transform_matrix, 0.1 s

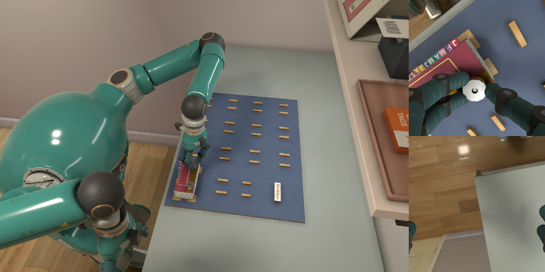R 371 -345 1073, 0 0 -100, 0 100 0, 126, tips 0 -75 146, 12 74 147, -12 74 147. L 379 107 887, 0 0 -100, 51 86 0, 15, tips 0 16 145, 12 -16 146, -12 -16 146. Base. Camera 615 -611 1754, -19 68 -70, 96 27 0
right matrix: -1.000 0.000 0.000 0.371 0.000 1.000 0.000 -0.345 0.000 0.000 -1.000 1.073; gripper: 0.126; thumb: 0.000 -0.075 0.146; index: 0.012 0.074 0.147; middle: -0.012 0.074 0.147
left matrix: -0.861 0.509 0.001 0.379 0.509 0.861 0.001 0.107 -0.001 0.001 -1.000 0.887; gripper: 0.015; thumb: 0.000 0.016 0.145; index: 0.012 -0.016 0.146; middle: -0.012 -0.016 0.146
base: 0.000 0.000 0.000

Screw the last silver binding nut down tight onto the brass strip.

right matrix: -1.000 0.001 0.000 0.371 0.001 1.000 0.000 -0.346 0.000 0.000 -1.000 1.073
left matrix: -0.572 0.820 0.002 0.380 0.820 0.572 0.000 0.106 -0.001 0.001 -1.000 0.887; gripper: 0.000; thumb: 0.000 -0.007 0.132; index: 0.012 0.003 0.138; middle: -0.012 0.004 0.138
